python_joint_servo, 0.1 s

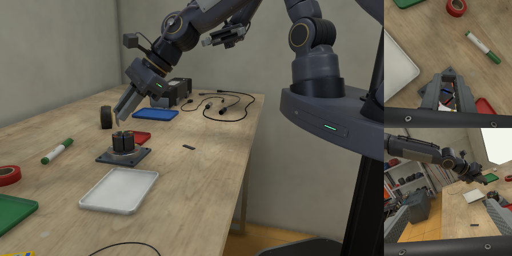R joints 77 14 15 121 56 89 46, 325 -310 281, 57 82 -7, 77 -56 -30, 110. L joints -39 66 -24 71 -27 20 -112, 672 -53 129, 62 -7 -78, 21 -94 25, 19. Torso joints 539. Camera 712 614 319, -28 -90 -33, -95 30 1
right.servo_j([1.335, 0.251, 0.262, 2.117, 0.979, 1.561, 0.809])
right.gripper.move(0.110)
left.servo_j([-0.682, 1.152, -0.421, 1.238, -0.473, 0.358, -1.955])
left.gripper.move(0.019)
torso.move(0.539)

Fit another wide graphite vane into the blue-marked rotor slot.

right.servo_j([1.335, 0.245, 0.263, 2.117, 0.980, 1.564, 0.814])
left.servo_j([-0.720, 1.168, -0.451, 1.252, -0.496, 0.343, -2.057])
left.gripper.move(0.014)
torso.move(0.537)
